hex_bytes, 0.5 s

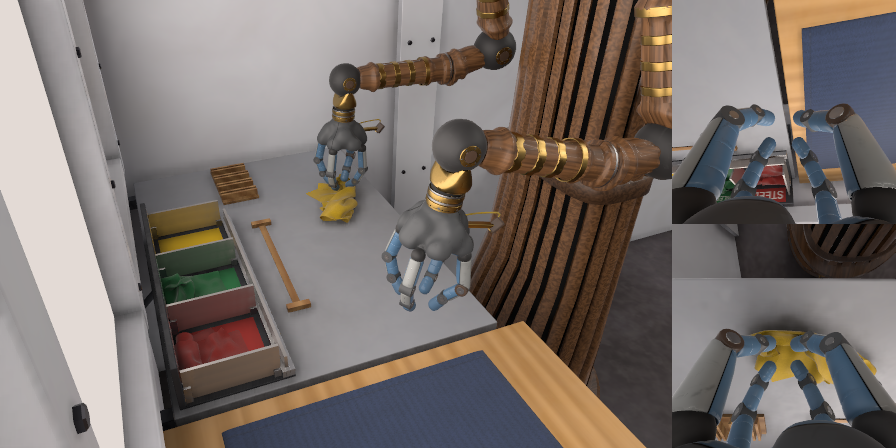R -4 758 1402, -6 100 -3, -40 -5 -91, 38, tips 0 -29 179, 26 0 179, 0 28 179, -30 0 179. L 132 654 785, -17 98 -4, 83 12 -54, 44, tips 0 32 178, 31 0 179, 0 -32 179, -32 0 179. Base. Camera 794, -1 54 84, 100 2 0

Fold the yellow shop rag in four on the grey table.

7E381770080180080ECB18008008008118017FB80080080080C7FE803800800800800800800C69800800800800800800800800800800800800800800800
